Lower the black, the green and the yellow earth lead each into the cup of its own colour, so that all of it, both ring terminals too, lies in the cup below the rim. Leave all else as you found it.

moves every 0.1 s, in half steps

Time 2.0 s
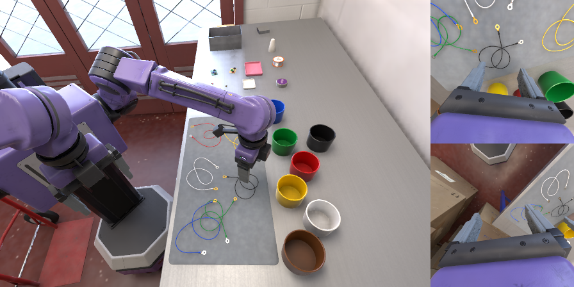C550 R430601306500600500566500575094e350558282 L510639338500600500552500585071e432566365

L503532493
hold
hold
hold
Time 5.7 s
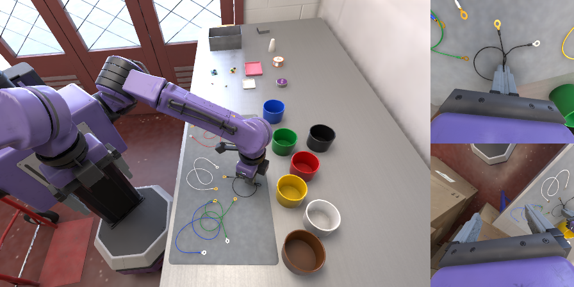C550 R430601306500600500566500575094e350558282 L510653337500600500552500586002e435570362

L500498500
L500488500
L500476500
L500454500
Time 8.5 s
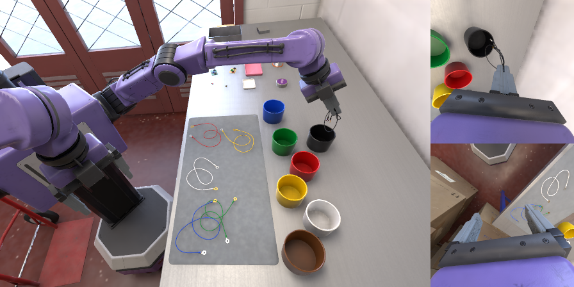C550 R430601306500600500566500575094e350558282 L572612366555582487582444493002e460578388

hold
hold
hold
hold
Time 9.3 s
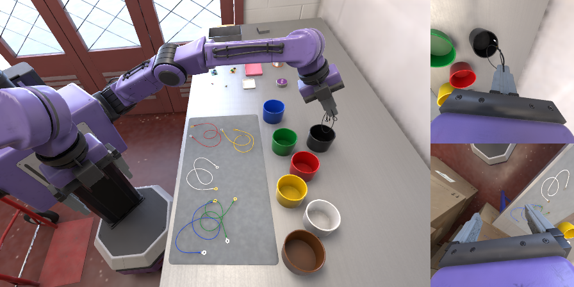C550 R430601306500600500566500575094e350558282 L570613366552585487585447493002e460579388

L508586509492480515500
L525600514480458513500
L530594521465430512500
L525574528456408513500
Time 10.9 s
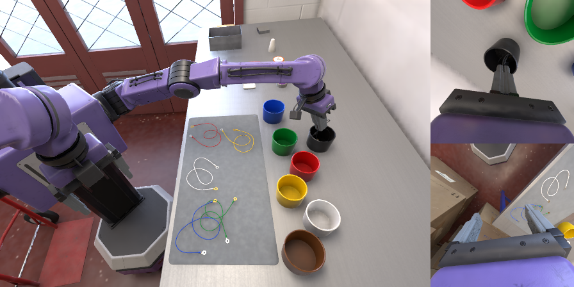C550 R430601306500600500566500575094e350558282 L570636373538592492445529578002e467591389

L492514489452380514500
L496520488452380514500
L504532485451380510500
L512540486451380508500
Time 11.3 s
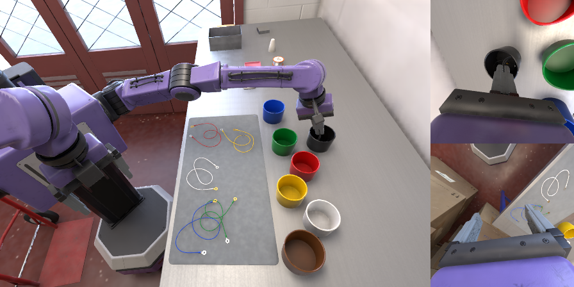C550 R430601306500600500566500575094e350558282 L570639371537593492410538520002e467593388

L520546488448382505500
L525548492450386502500e504536489
L524550498455404499500e506530489
L520546499465426500500e505530491
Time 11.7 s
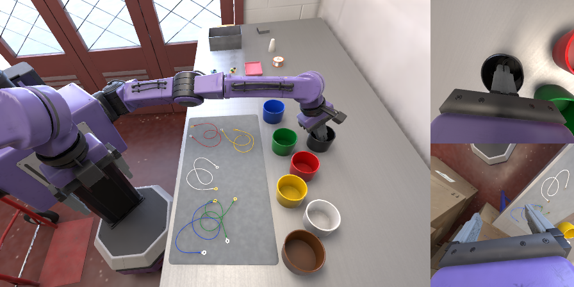C550 R430601306500600500566500575094e350558282 L573647370540591491416533458002e468598387

L514534500477454498500e505518495
Le504508499
L502508500496490501500
hold
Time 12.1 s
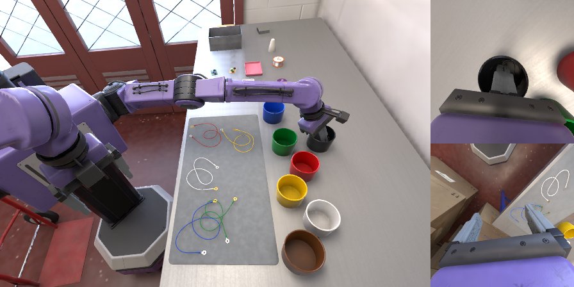C550 R430601306500600500566500575094e350558282 L575650370542590491423530443002e468601387

hold
hold
hold
hold
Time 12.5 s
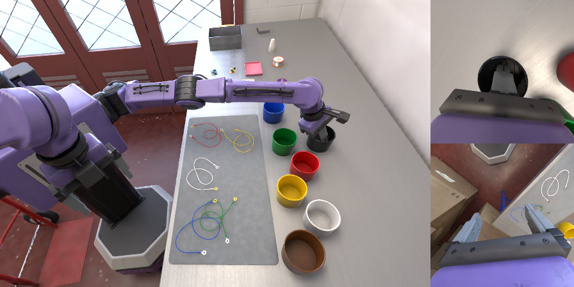C550 R430601306500600500566500575094e350558282 L575650370542590491423530443002e469601387

hold
L500500500500500500510
hold
hold
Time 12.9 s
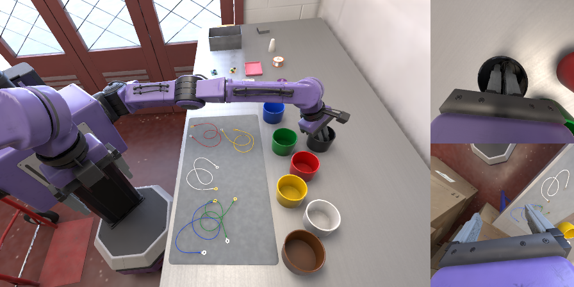C550 R430601306500600500566500575094e350558282 L575650370542590491423530443012e469602387

hold
L498492500
L494476501
L488454502
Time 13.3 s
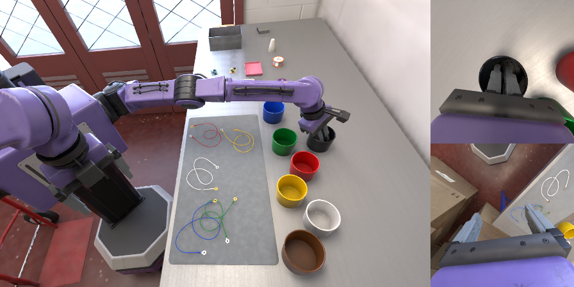C550 R430601306500600500566500575094e350558282 L575648370542590491423530443012e469601387

L482426503
L476404504
L475392506
L475394506
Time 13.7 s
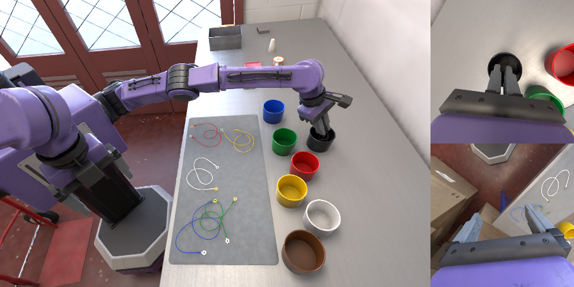C550 R430601306500600500566500575094e350558282 L571634370542590491423530443012e466592386

L479412506
L485436505
L490462504
hold
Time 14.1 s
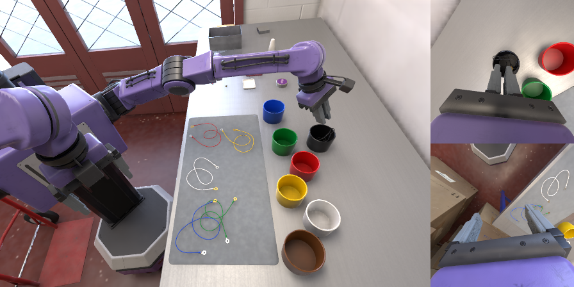C550 R430601306500600500566500575094e350558282 L569624371542590491423530443012e463586387

hold
hold
hold
L505512495499500496488
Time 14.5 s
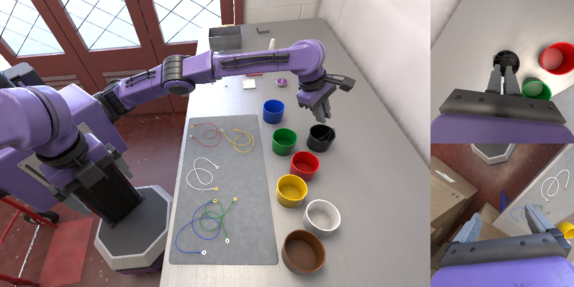C550 R430601306500600500566500575094e350558282 L569624371542590491423530443011e463586387

L514524489499500494500
L524542484496500490500
L531552481496500490500
L531552481496500490500
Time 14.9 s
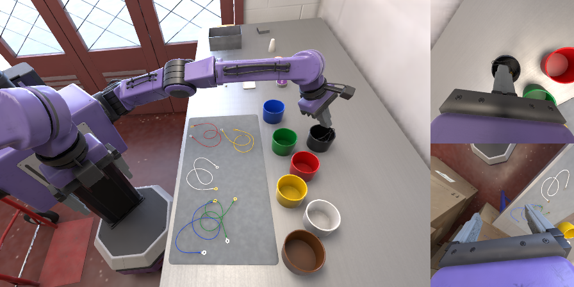C550 R430601306500600500566500575094e350558282 L572630369546588490425532443000e464588386

L528546483
L518540489
L509538494500500500500
L504538497500500502500
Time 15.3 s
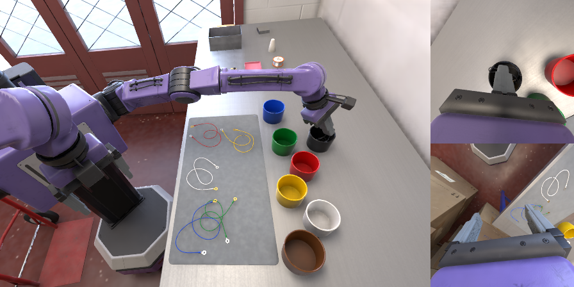C550 R430601306500600500566500575094e350558282 L575637367547588489425533443000e466594386

L500538498501500504500
L500540500501500504500
L500540502501500504500
L500542502501500504500
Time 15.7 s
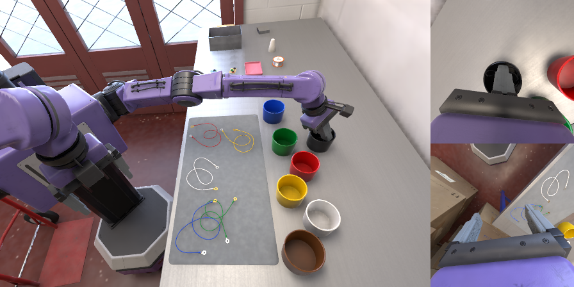C550 R430601306500600500566500575094e350558282 L575643367545589490425532443000e467597386

L500540502
L504540501500500500500
L507538503
L508528501500500498500
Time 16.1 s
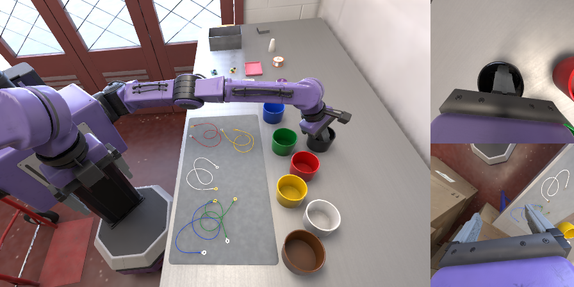C550 R430601306500600500566500575094e350558282 L576649367545589490424532443000e468600386

hold
L502506500
hold
hold
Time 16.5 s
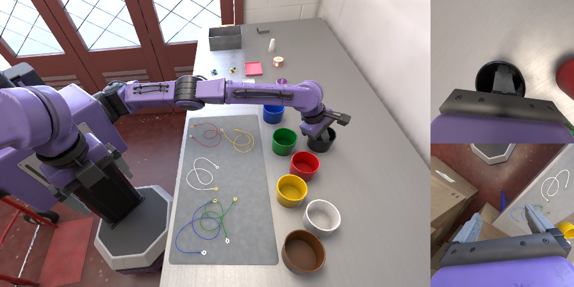C550 R430601306500600500566500575094e350558282 L576651368545589490425532443000e469602387

hold
hold
hold
L496482501
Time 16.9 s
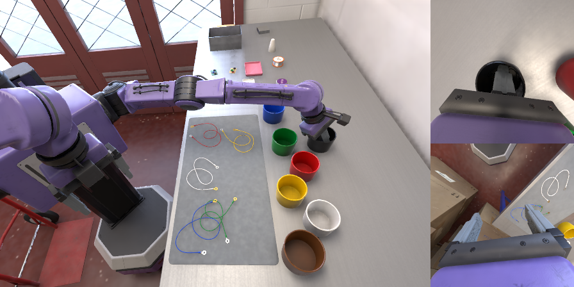C550 R430601306500600500566500575094e350558282 L576650368545589490425532443000e469602386

L490462502
L482430503500500502500
L475408506e480440487
L471392507
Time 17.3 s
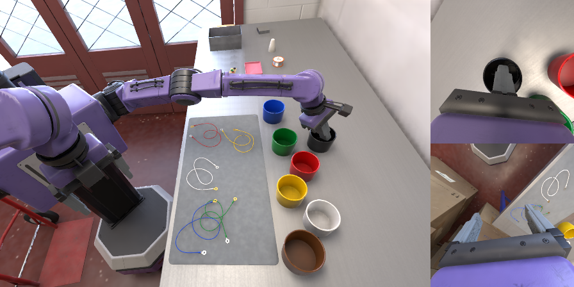C550 R430601306500600500566500575094e350558282 L574640368545589490424531443000e467595386

L471390507
L475404506
L481426505
L487454504
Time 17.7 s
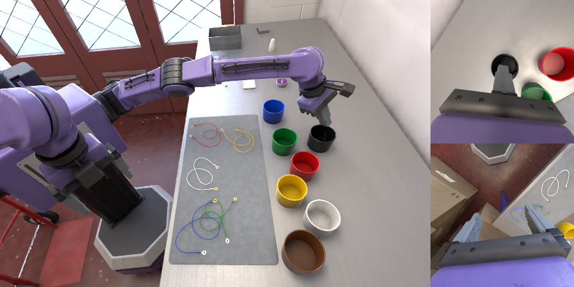C550 R429601306500600500566500575094e350558282 L570626369545589490424531443000e463586385

hold
hold
hold
hold
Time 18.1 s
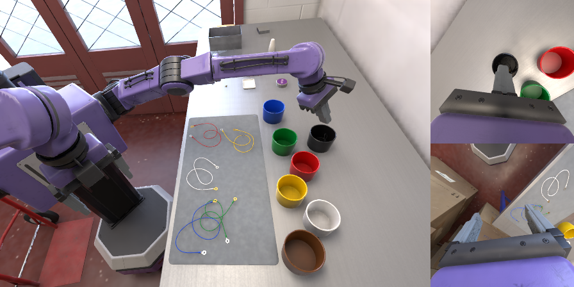C550 R430601306500600500566500575094e350558282 L570624369544589490424531443000e462585385

L487502492503506508517
L468502481508514513500
L443504465516530522500
R502502500500502500460 L421506452523546527500
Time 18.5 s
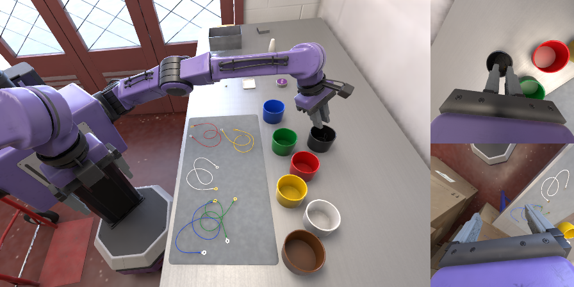C550 R430601306500600500566500575094e350558282 L565624366537592491417528451017e462585384

R510512500500508500460 L406506445529568530500
R520526501500516500460 L399506440532586531500
R533538501500534498460 L397508440533604529500
R543548501499554496460 L395510440531616527500
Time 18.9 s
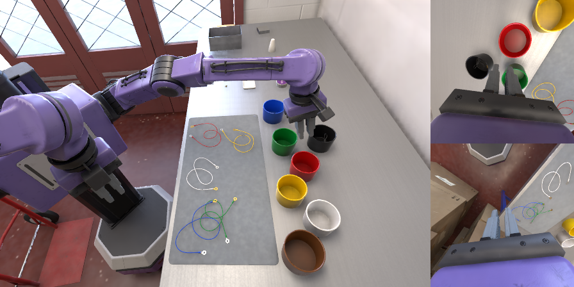C550 R433604306500600500573500568001e352559282 L550626357519598494402519497017e459582380

R547552500501578492485 L394510438526624524500
R547554500502596489500 L392506439522628521500e451462462
R547554500505610483500 L392506439517630517500e443456461
R547556500509618478500 L392506439512630514500
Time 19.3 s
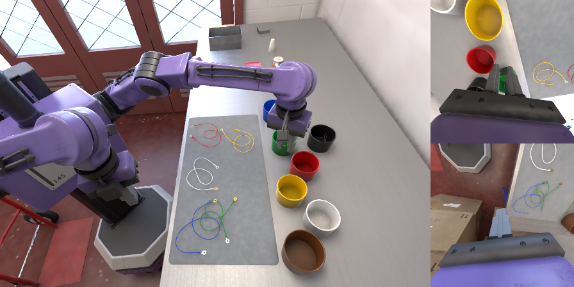C550 R440613306505600500597495524000e357562282 L534627347506600498421506561017e452576374

R549554502513620469500e497506484 L392508439510630511500
R547554502516622465500 L394508438507630507500
R547554502523620458500 L392508439505632505500
R547554500529620453500 L392508437503632504500
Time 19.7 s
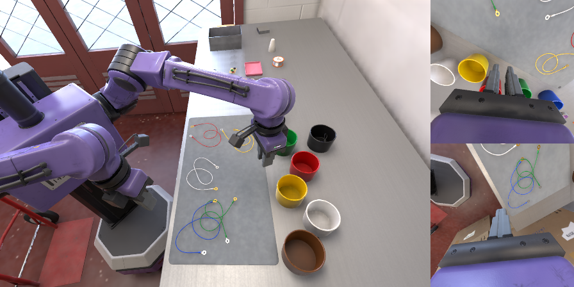C550 R448621306523597499589478460000e356563280 L518628337502600499479501598017e441568370

R549554500538616447500 L394508438503630504500
R549554502543614444500 L394510438502628502500
R547552504552608445500e482494491 L397518440502622502500e440470492
R547552504556602446500e489488508 L399526442500614502500
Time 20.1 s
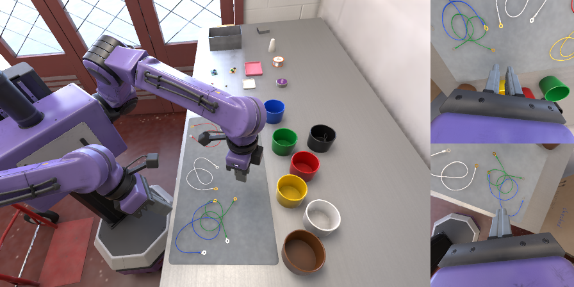C550 R456630306549587497541474413000e354564276 L501630328501600500545500589017e430561369

R545550505556586446500 L408542446500598502500e462482500
R545552503552570449500 L419552453500580502500e476486504
R541548503542550459500 L435554462500560502500
R535544504532532470500 L453546471500542500500
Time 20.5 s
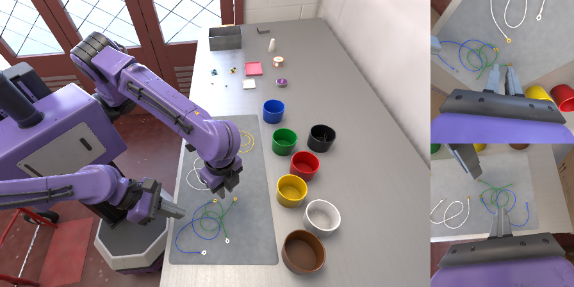C550 R463638307568573496501494400000e355562280 L489638320500600500578500562017e425559369

R523530504519518483500 L471532483
hold
R504506501 L493506497
hold
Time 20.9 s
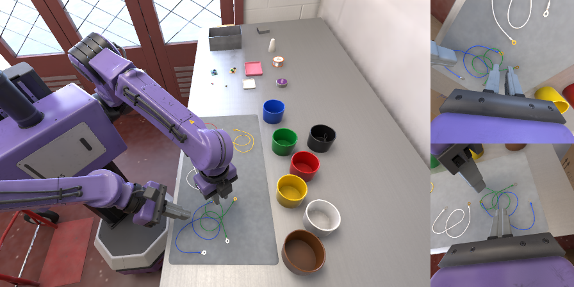C550 R465641307572570497495500400000e357562283 L486641319500600500583500556017e424559368

hold
hold
R504516501 L500520500
R509532505 L498538502
R511544504500498500500 L498556502500498502500e517512495
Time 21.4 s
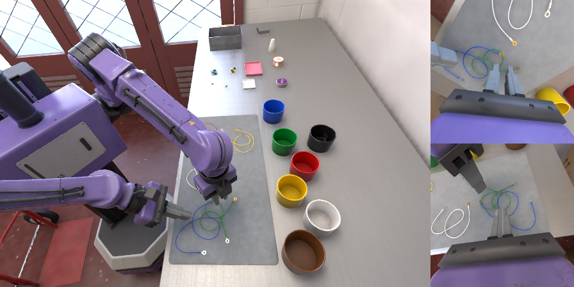C550 R466643307572569497495500400000e358562283 L486643319500600500583500556017e424559367

R512544502 L500558502e524512500
R511536502 L500550502e525510502
R508528501 L500540500
R506520501 L498528500
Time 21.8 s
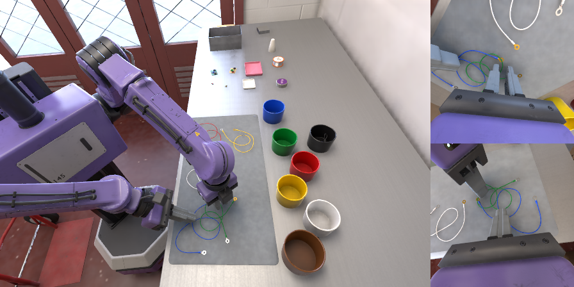C550 R467649308572569497496500400000e362565284 L486651319499600500582500557017e428561367

R504516499 L500518500
hold
L500504500
hold
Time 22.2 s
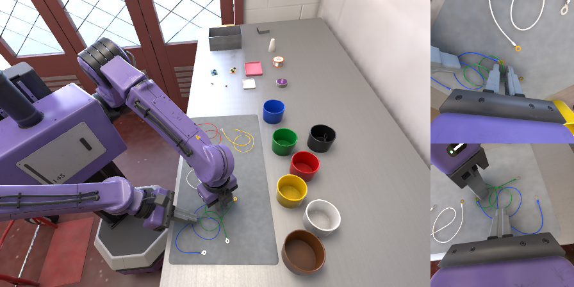C550 R468650308572569497496500400000e363566283 L486653319500600500582500557017e428562367

hold
L500502500500500500500
L500500500500500500483
hold
hold
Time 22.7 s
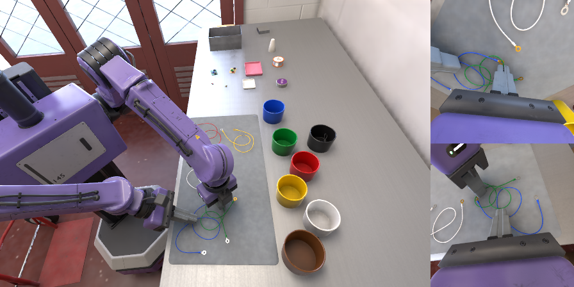C550 R468650308572569497496500400000e363566283 L486653319500600500582500557001e428562367

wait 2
L504496501
L507492503
L511484504
L515476506
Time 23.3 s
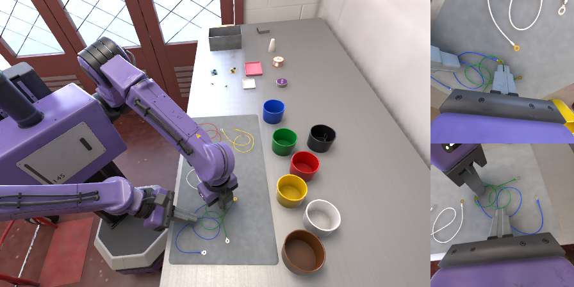C550 R468650308572569497496500400000e363566283 L487653319500600500582500557001e428561367

L519466507
L524456508500502500500
L524444508500508500500
L526432508500516500500
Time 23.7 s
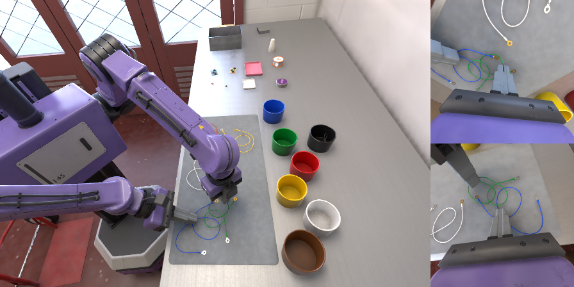C550 R468650308572569497496500400000e363566283 L490646321500600500583500556001e429560369

L526416510500526500500
L526404510500538500500
L524390508500552498500
L519382507500564498500
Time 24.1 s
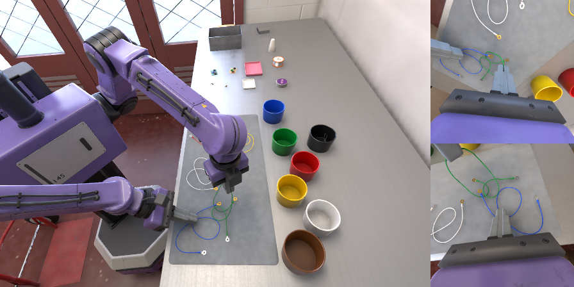C550 R468650308572569497496500400000e363566283 L494632322500600500591500541001e431558374

L515372506499578496500
L511366504497586494500
L509360505496594490500
L509358507496596488500
